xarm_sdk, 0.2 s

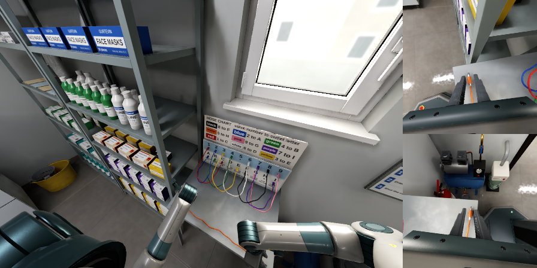R 352 -171 875, 6 -42 -90, -98 17 -14, 24. L 443 299 874, 19 38 -90, 97 -19 12, 25. Base. Camera 135 32 1671, 73 29 -61, 37 -93 0
right.set_servo_cartesian([351.8, -171.5, 874.8, -171.2, -23.9, -103.4])
right.set_gripper_position(162)
left.set_servo_cartesian([443.3, 299.5, 874.3, 172.3, -24.2, 81.9])
left.set_gripper_position(163)
base.move(0.0, 0.0, 0.0)

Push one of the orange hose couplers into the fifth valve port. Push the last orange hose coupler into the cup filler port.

right.set_servo_cartesian([351.6, -168.8, 861.1, -171.3, -23.9, -103.9])
left.set_servo_cartesian([441.3, 296.0, 860.6, 172.4, -24.2, 82.4])
